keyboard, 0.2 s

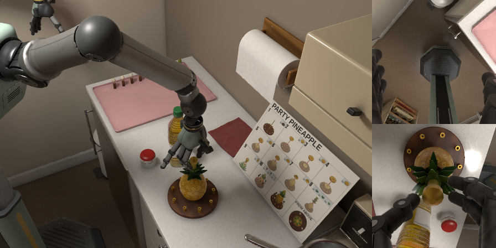R 25 898 803, 0 100 1, -79 1 -61, 37, tips 0 -28 145, 23 26 146, 0 27 146, -23 102 129. L -613 805 1474, 0 100 0, 94 0 -33, 126, tips 0 76 145, 23 -74 147, 0 -74 147, -23 -74 147. Base. Camera 1113, 0 68 73, 100 0 0

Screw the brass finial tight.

R> a1 s2 q23
